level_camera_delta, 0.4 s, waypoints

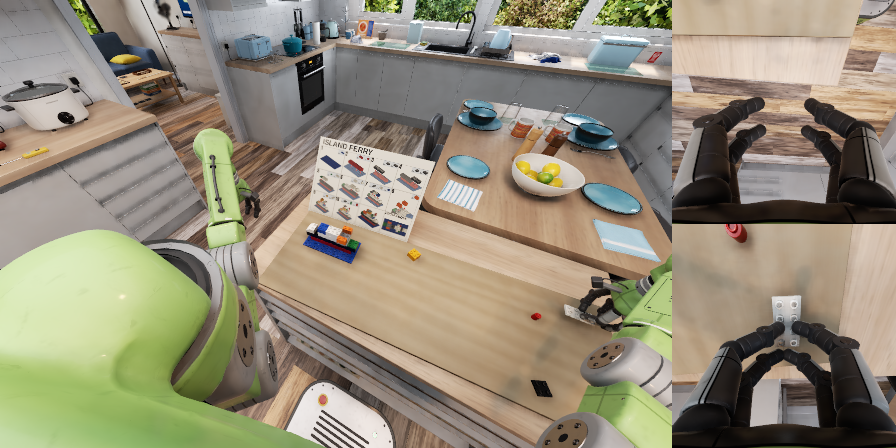R 693 619 213, 0 100 0, 48 0 88, 7, tips 18 -6 147, 18 17 147, -18 5 146, -18 -7 146. L -296 534 495, 0 100 0, -42 0 -91, 43, tips 18 30 146, 18 -29 146, -18 -30 146, -18 30 147. Base. Camera 680, 0 75 66, 100 0 0

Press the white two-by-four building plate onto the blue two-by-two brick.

R500497500500500500493t500506497i500490497m500493497r500507497 L500500500500500500501t500500500i500500500m500501500r500501500 B500500500
